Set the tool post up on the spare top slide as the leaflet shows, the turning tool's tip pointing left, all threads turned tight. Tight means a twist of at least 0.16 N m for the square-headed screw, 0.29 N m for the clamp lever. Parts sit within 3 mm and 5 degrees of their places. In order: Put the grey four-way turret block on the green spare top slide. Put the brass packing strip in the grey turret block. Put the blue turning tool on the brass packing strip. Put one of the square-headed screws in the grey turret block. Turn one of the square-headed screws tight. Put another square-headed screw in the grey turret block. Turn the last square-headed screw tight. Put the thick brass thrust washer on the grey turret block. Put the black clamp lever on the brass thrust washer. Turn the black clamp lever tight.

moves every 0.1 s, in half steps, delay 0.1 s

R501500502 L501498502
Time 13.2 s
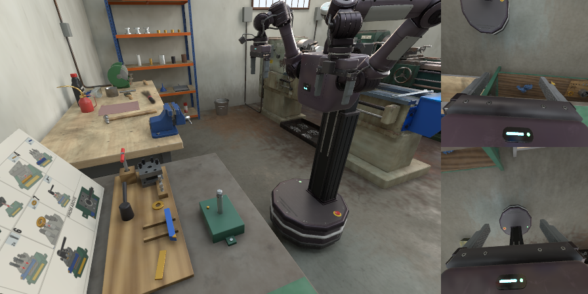C528 R545546514500600500465500594110e583482583 L592552431500600500535500406110e666487449

R501494502 L501492502
R501480504e501482496 L501480502e496480501
R503462505e499464498 L501464502e496464499
R503454505e499458496 L503454505e496456499
R501456502e500460494 L503454505e494458500
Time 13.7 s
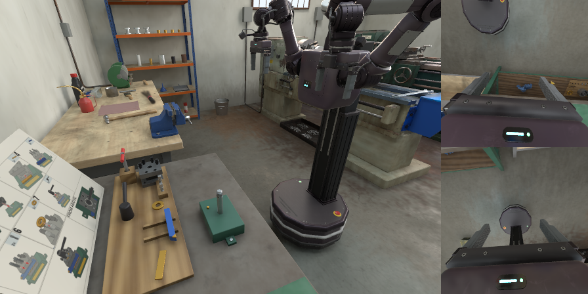C528 R545540514500600500465500594110e584477582 L592547431500600500535500406110e666482449

R501462502e495462497 L501460502e495460497
R501476502e492472500 L501476502e496472493
hold
L501498502
hold
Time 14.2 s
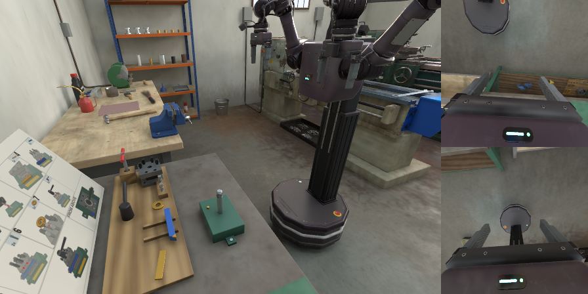C528 R545533514500600500465500594110e583469583 L592540431500600500534500406110e666474449

hold
hold
B501502498
B505507491
B511514481
B517522471
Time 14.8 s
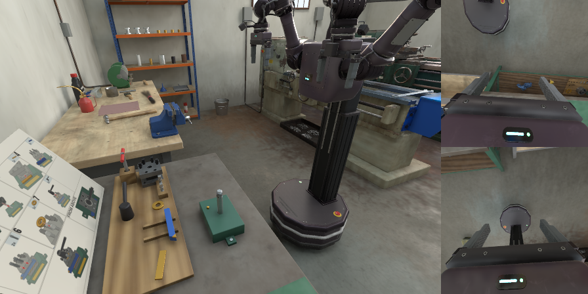C528 R544533515500600500467500594110e583469581 L590539430500600500533500406110e662474445

B523530461
B529537452
B533541445
B537545439
B540548435
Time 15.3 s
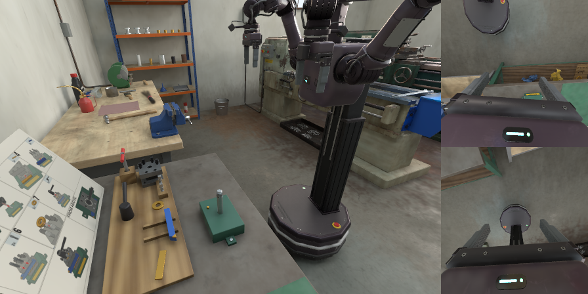C528 R530533510500600500484500599110e581469568 L561540419500600500516500401110e632474420

B541550432
B542551431
B542550431
B541549433
B538546437
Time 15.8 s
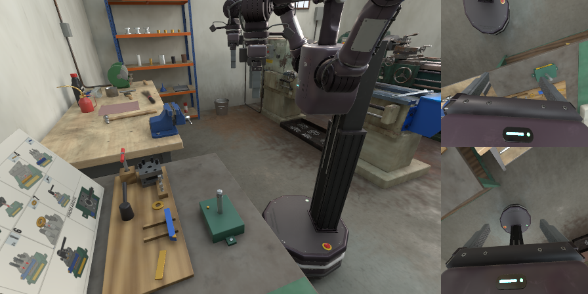C528 R510533510500600500511500599110e575469553 L515540414500600500489501401110e585474396

B534542443
B530538450
B526532457
B520525466
B513518476
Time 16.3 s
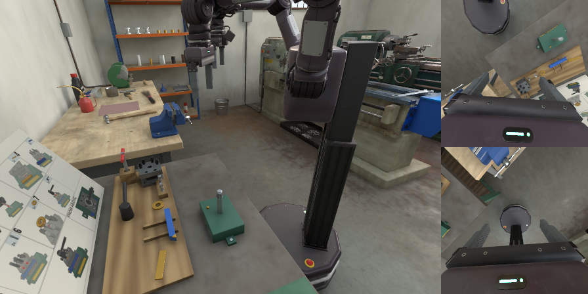C528 R496533513500600500529500596110e569469544 L483540418500600500471500404110e554474388

B507511486
hold
hold
hold
hold
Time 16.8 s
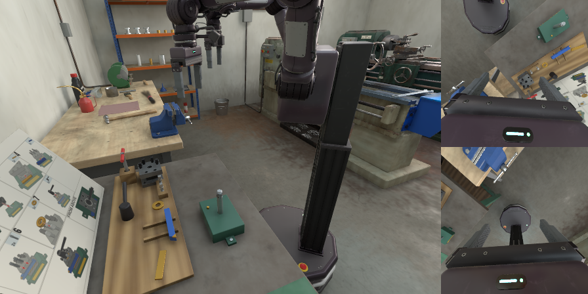C528 R494533514500600500534500594110e567469542 L476539420500600500466500406110e544474386

hold
hold
hold
hold
hold
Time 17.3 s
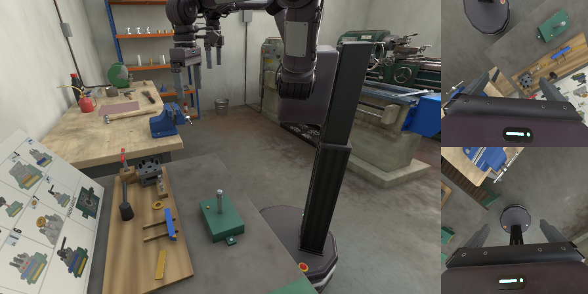C528 R493533514501600500534500594110e567469541 L475540419500600500466500406110e544474386

hold
L498504499500508500500
L490510499500520500500e495494511
L476524498500542500500e485494517
L464536494500564500500
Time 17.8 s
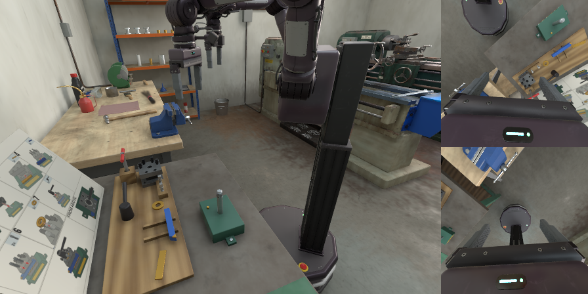C528 R493533514500600500534500594110e567469541 L474542419500600500455500411110e543473388

L455546492499578502500
L448550492499584502500e449518503
L448552492500588500500e442524499
L450552493500588500500e442526499
L450552493501588502500e442532499
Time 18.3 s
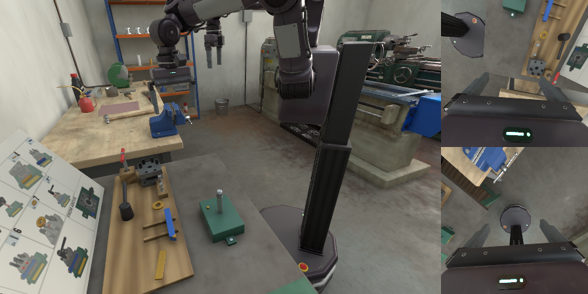C528 R493533514500600500534500594110e567469541 L461554417501600500408501460110e533476389

L450552493501588502500e447530506
L450552493499588502500e445530512
L450550493499588502500e445534512
L450552493499586502500e445538512
L450552493499586502500e446540515
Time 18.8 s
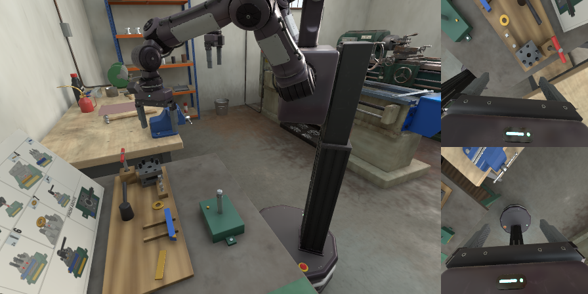C528 R493533514500600500534500594110e567469542 L446569414501600500410501543110e518485390

L455552492499580502500e449542513
L462552494499568502500e457540513
L476550496499544502500e468532510
L490548499500522500500
L498540499502508501500
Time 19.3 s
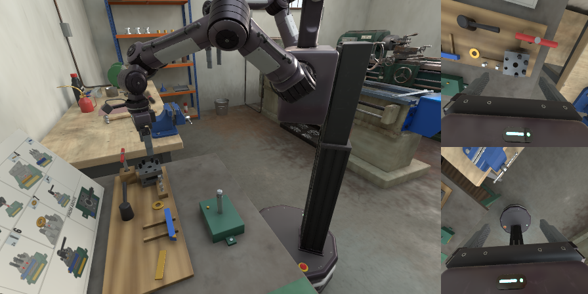C528 R493533514500600500534500594110e567469542 L434585412500600499456501590110e507495393

L504532501501502502500
L504516501499500502500
L502504501
hold
L503498503
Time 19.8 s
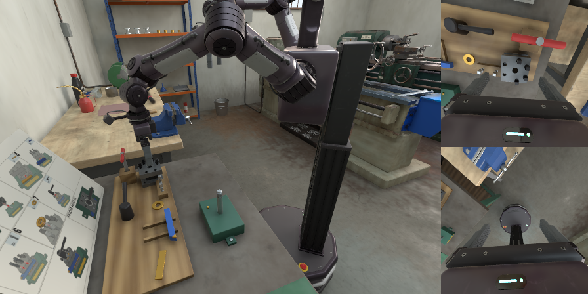C528 R493533514500600500534500594110e567469542 L434592412500600500459500591110e505498392

hold
hold
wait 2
L506496502
hold
L506496502
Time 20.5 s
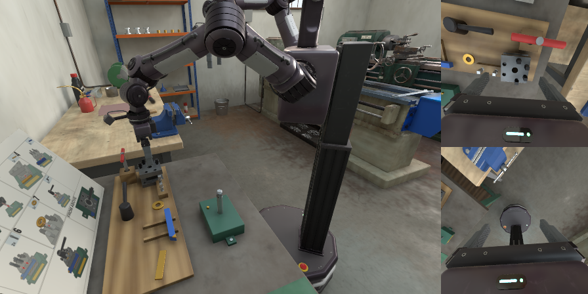C528 R493533514500600500534500594110e567469542 L434592412500600500459500591110e505498392

hold
hold
L498498499
L496500501
L498512501
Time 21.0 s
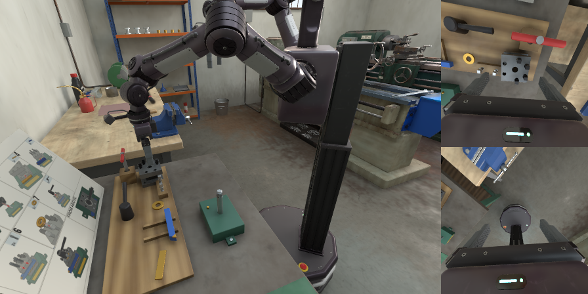C528 R493533514500600500534500594110e567469542 L434592412500600500459500591110e505498392

L502528501
L504540499
L504546501
L502546501
L502540501
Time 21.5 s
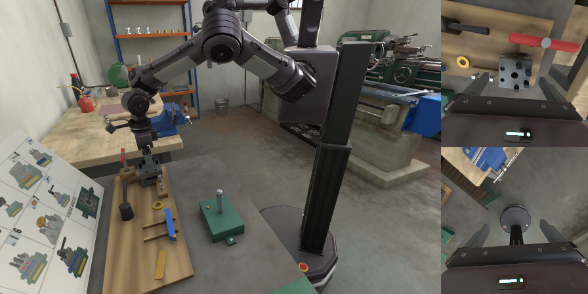C528 R493533514500600500534500594110e567469542 L433602412500600500459500591110e501503393

L504524501
L504508501
hold
hold
L502498501500500500460
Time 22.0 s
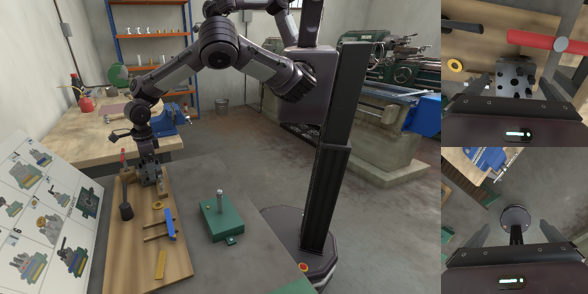C528 R493533514500600500534500594110e567469542 L433607412500600500459500591110e501505392

L502498501500500500460
L504498501500500500460
hold
hold
L502498501500500500460
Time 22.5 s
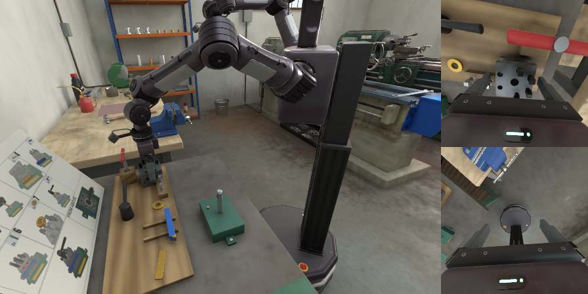C528 R493533514500600500534500594110e567469542 L433607412500600500459500591088e501505392

L502498501500500500460
L502498501500500500490
L502498501500500500490
L502498501500500500490
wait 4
L502486501
L504470501
L506434500499498502500
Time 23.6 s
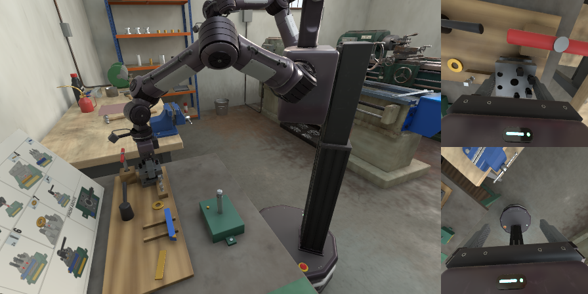C528 R493533514501600500534500594110e567469541 L433607412501600500459500591076e501504392

L514398495499492502500
L537374479499478502500
L560380462499462502500
L582410441499448502500
L596444429500438500500e581488429
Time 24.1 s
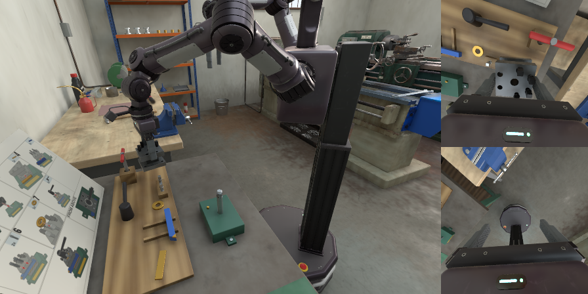C528 R493533514500600500534500594110e567469542 L442583405500600500440500580076e516494381

L601470424500432500500e592482442
L603482426500432500500e596476458
L605486427500432500500e600476469
L605484427500432500500e600486473
L605486425498432499500e600498475
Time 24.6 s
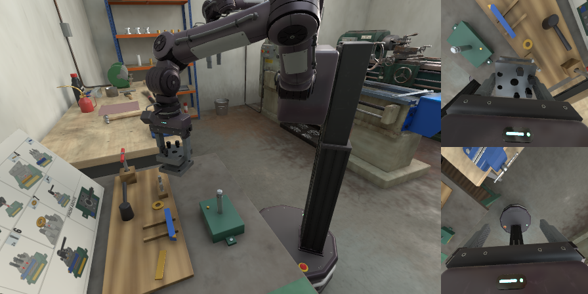C528 R493533513501600500534500594110e567469542 L467579386500600500406500534076e539491369

L603488426498434499500e598502483
L596488429500436500500e592500496
L585486438500444500500e579498505
L558486460498462499500e550498507
L532488482498480499500e521496506
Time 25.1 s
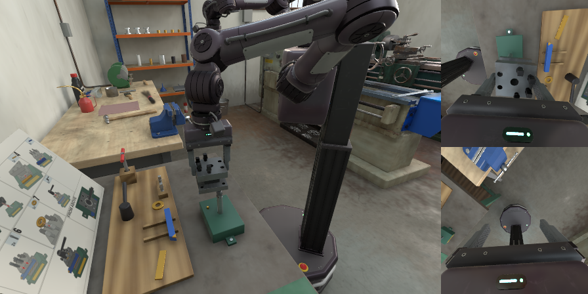C528 R493533513500600500534500594110e567469542 L493579366500600501403500474076e567492365

L512494493e504498501
L504496499499498502500e498500499
L504494501e496502499
Le494498500
hold
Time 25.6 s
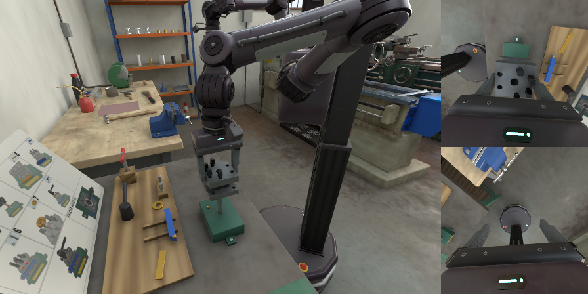C528 R493533514501600500534500594110e567469542 L497581363500600501406500465076e571492365

L503488503
hold
hold
hold
hold
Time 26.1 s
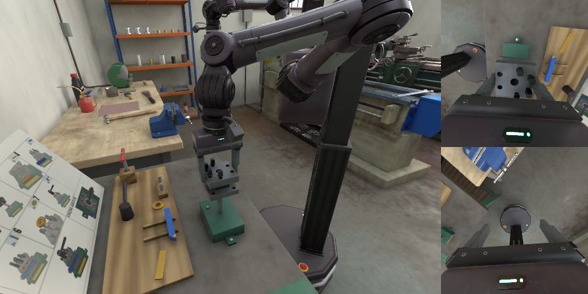C528 R493533514500600500534500594110e567469542 L497581363500600500406500465076e571493365

L504490501
L502492501498500499500
L502496501
L502498501
L503500503
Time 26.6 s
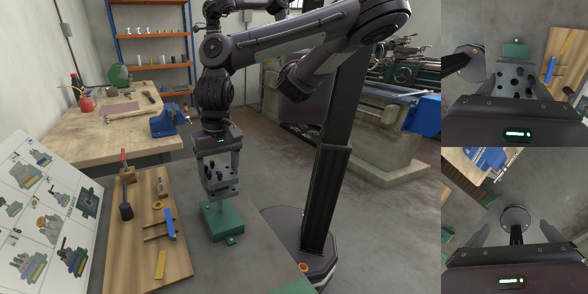C528 R493533514500600500534500594110e567469542 L496582363500600500406500465076e570493364

L505498503
L505496503
hold
hold
hold
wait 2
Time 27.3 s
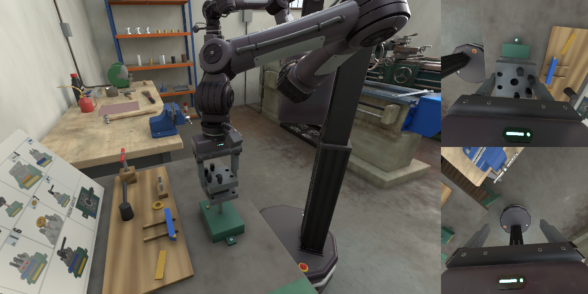C528 R493533514500600500534500594110e567469542 L496584363500600500406500465076e569494364

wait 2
L505494503
L505502503
L505516503
L505530503
L505536503
L505536503
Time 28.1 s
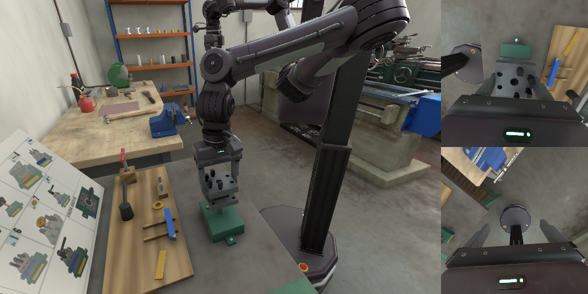C528 R493533514500600500534500594110e567469542 L496591363500600499406500465075e567496362

L505528503
L505520503
L505512503
L505506503500498500500
L505500503
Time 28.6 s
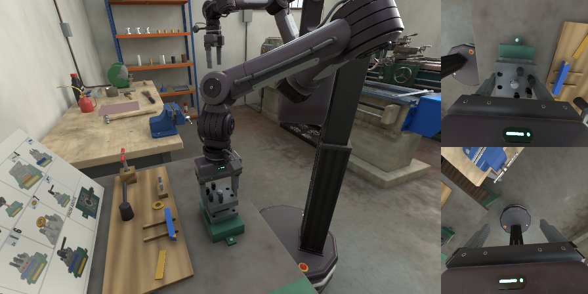C528 R493533514500600500534500594110e567469542 L496600363500600500406500465076e565498360

L505504503500496500518
hold
hold
hold
hold
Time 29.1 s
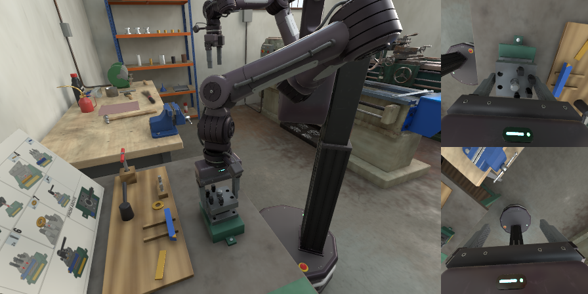C528 R493533514500600500534500594110e567469542 L497601363500600500407500463094e564499360

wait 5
L502498501
hold
hold
L502498501
hold
hold
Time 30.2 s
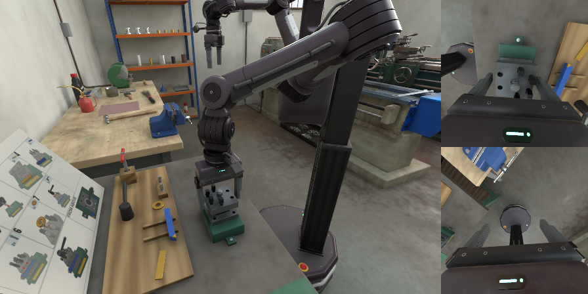C528 R493533514500600500534500594110e567469542 L497602363500600500407500463094e564499360

L504486501
L504470501500500500460
L501448502500500500460
L500434500500500500460
L490448491500502500500
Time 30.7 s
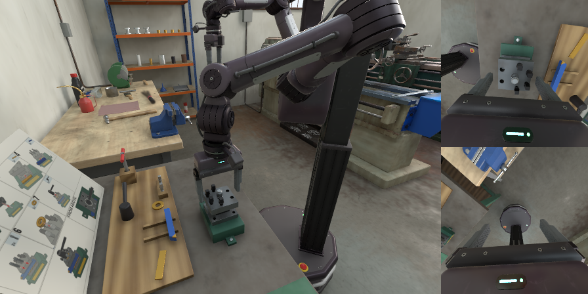C528 R493533514500600500534500594110e567469542 L496592363500600500407500463087e567496362

L474474481500508500460
L444492460500514500460
L421498441500518500472
L409500432500522500500e402512501
L405504431500524500500e394516509
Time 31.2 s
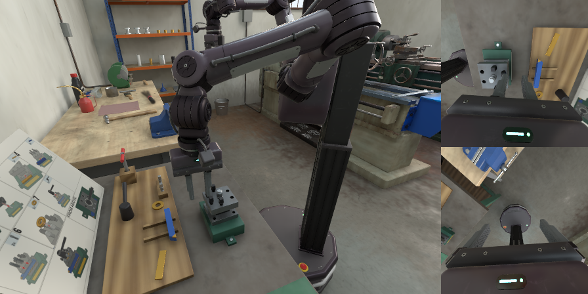C528 R493533514500600500534500594110e567469542 L479589350501600500403501476030e551497361

L411522437499522502500
L425544447499518502500
L452566462498512501500e432558498
L477580479498506501500
L494562492
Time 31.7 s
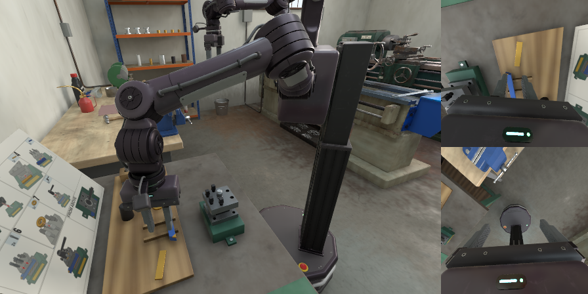C528 R493533514500600500534500594110e567469542 L461603338501600500400501490030e529509362

L501532498
L503510503
hold
hold
hold
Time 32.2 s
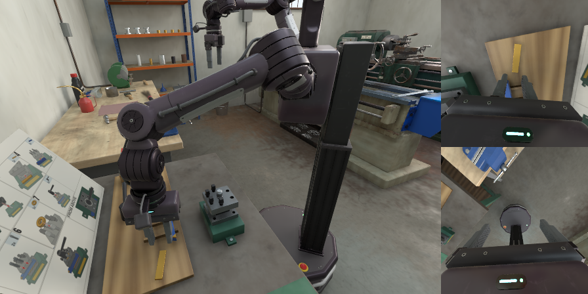C528 R493533514500600500534500594110e567469542 L461608338500600500400500490030e529512361

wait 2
L504496501
hold
L504500501
L504508501
L504520501
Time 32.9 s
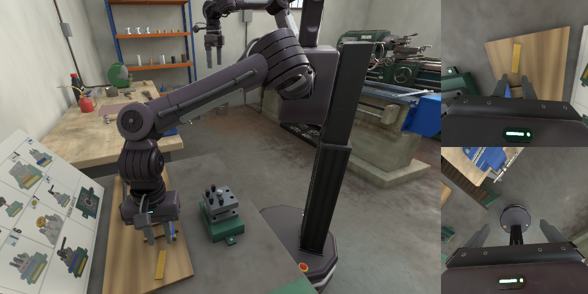C528 R493533514500600500534500594110e567469542 L461608337500600500400500490030e529512361

L504532501
L504534501499502502500
L503526503
L503512503
hold
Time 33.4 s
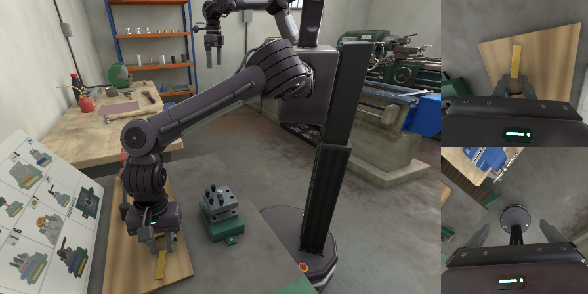C528 R493533514500600500534500594110e567469542 L461616337500600500400500491030e528517360

hold
L506496502500500500470
L506498502
hold
hold
hold
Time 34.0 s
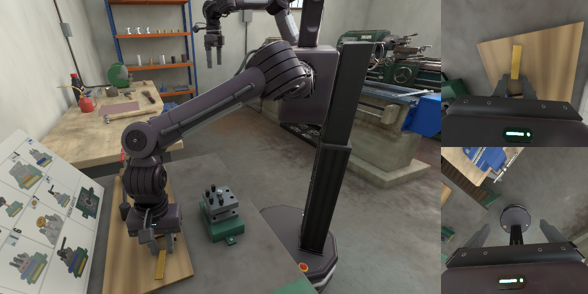C528 R493533514500600500534500594110e567469542 L461617337500600500400500491015e527517360

hold
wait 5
L506496502
hold
hold
L504484501
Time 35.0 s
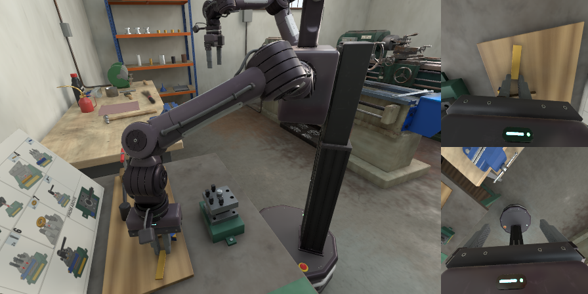C528 R493533514500600500534500594110e567469542 L461617337500600500400500491015e528517360

L505468503
L512440509500498500500
L521416520500496500500e525448509
L544402543500492500500e548424513
L570404564500488500500e574424510
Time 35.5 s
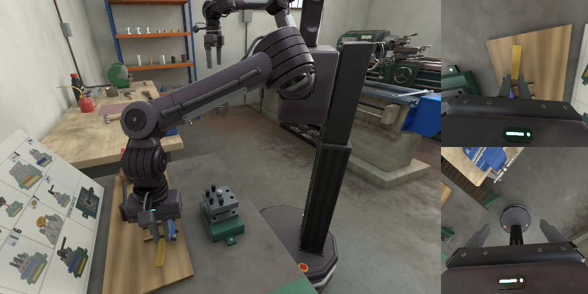C528 R493533514500600500534500594110e567469542 L463605339500600500401500490015e532509361

L586426581501486498500e588444505
L592454587502484499500e586466503
L592478589502482499500e582480502
L590494589501482498500
L590502589501484498500e569508496
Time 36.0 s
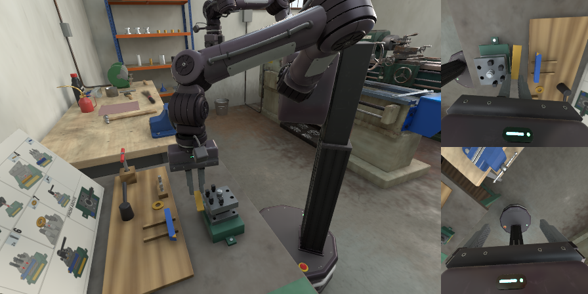C528 R493533514500600500534500594110e567469542 L485588361499600500403499476015e557494363

L585508585501484498500e564514494
L567528568500488500500
L546552545501492498500
L522568525502496499500
L508568508
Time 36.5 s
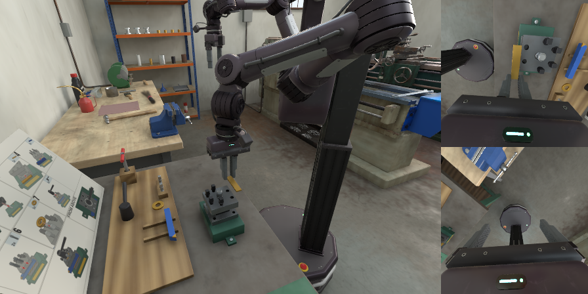C528 R494533514500600500534500594110e567469541 L505597381500600500407500463015e569498361

L502542501
L502514501
L503500503
L505498503
hold
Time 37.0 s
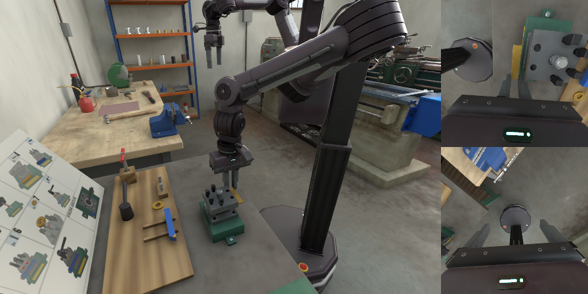C528 R493533514500600500534500594110e567469542 L505605381500600500407500463015e567500359

hold
hold
hold
hold
hold
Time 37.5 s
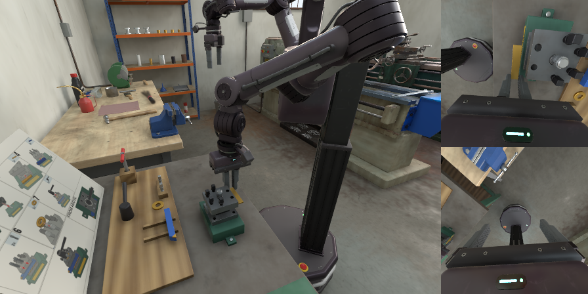C528 R493533514500600500534500594110e567469541 L505605381500600500407500463015e567500359

L499498498
L491500494
L484500490
L481500487
L481502487
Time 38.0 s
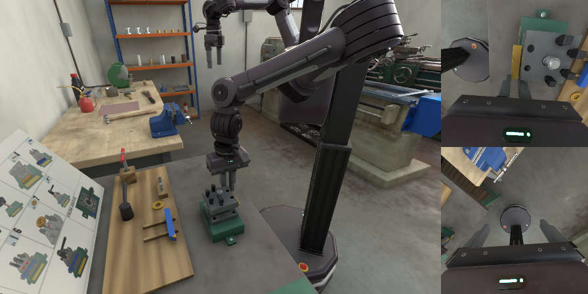C528 R493533514500600500534500594110e567469541 L501605379500600500407500463015e564501359

L486504490
L493504494498500501500
L500504500499500502510
L502502501500500500508
L502500501
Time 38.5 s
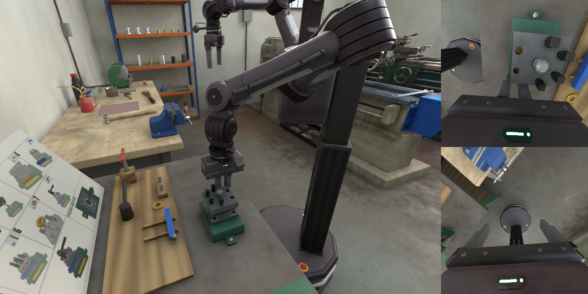C528 R493533514500600500534500594110e567469542 L499607377500600500407500463017e562502358

hold
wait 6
L502498501
hold
L502500501
hold
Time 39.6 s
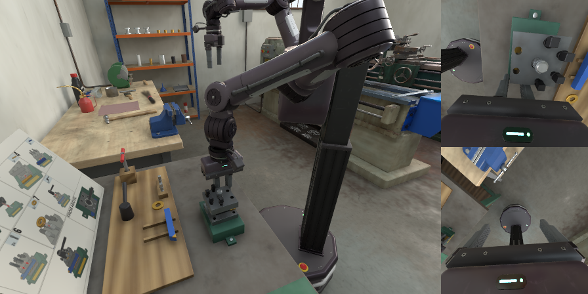C528 R493533514500600500534500594110e567469541 L499607377500600500407500463023e562502358

L502498501
hold
L500498506492500498500
L499498512485500496500
L497498518479500492500e443512497
L498498516477500492500e433508503
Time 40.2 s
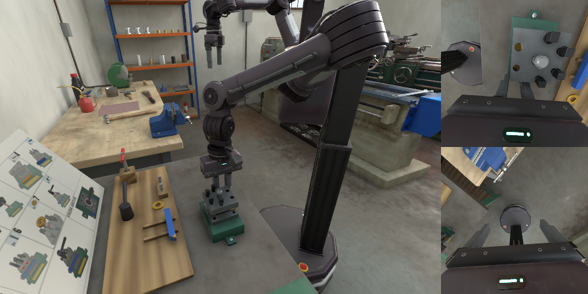C528 R493533514500600500534500594110e567469541 L498607378502600494407500463023e558503358

L499498510e458508503
L501498504496500499500e483504502
hold
L504498499500500500484
hold
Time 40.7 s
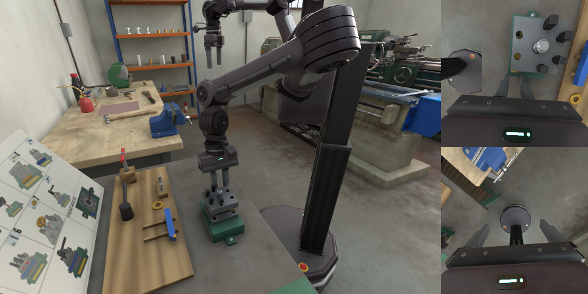C528 R493533514500600500534500594110e567469542 L497607380506598484407500463023e549504358

hold
hold
hold
hold
hold
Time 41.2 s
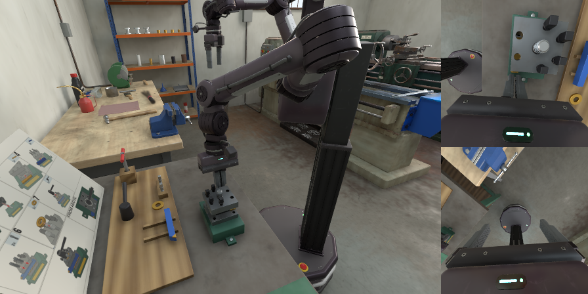C528 R493533514500600500534500594110e567469542 L497607380506598484407500463003e549504358

hold
L505498497
L506498493e498488508
L507498489e501478511
L510498486e503478511
L509498488
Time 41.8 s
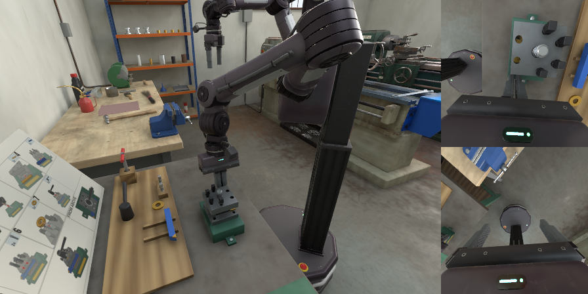C528 R493533514500600500534500594110e567469542 L498607379506598484407500463003e550501359

L506498491
hold
L502500499
hold
hold
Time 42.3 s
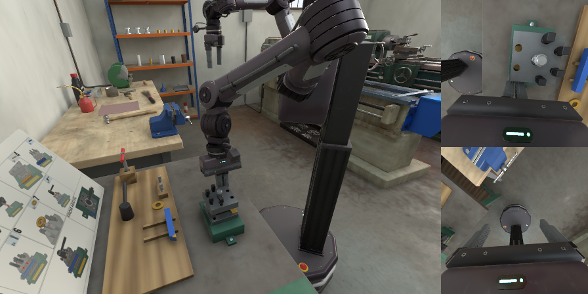C528 R493533514500600500534500594110e567469542 L499607376506598484407500463003e551499360

L500498508
L498496516
L499492512
L501482504500500500530
L502454501
